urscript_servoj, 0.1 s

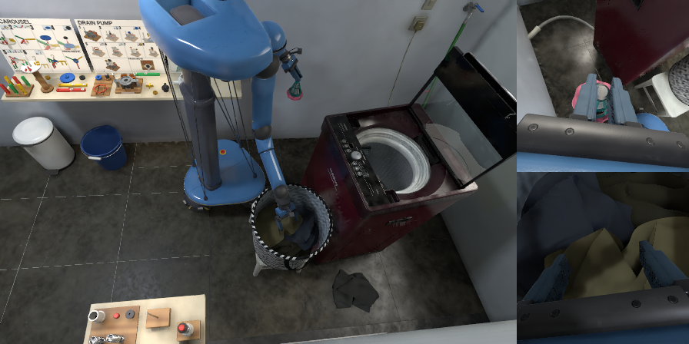R joints 103 0 64 10 -35 165, 5 -627 556, -2 -50 -86, -100 8 -3, 94. L joints -22 8 116 28 -87 146, 494 -61 915, 32 -63 -71, -89 -45 -1, 20. Torso joints 619. Base. Camera -560 -918 2002, 37 38 -85, 79 -61 7
servoj([1.8054, 0.0009, 1.1221, 0.1753, -0.6092, 2.8780]) # right
rq_move(0) # right
servoj([-0.3781, 0.1314, 2.0296, 0.4852, -1.5260, 2.5510]) # left
rq_move(202) # left
set_torso([0.619])
set_base([0.000, 0.000, 0.0000])

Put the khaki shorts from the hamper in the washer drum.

servoj([1.8048, 0.0564, 0.9595, 0.2060, -0.5046, 2.8408]) # right
rq_move(254) # left
set_base([0.000, 0.000, -0.0001])
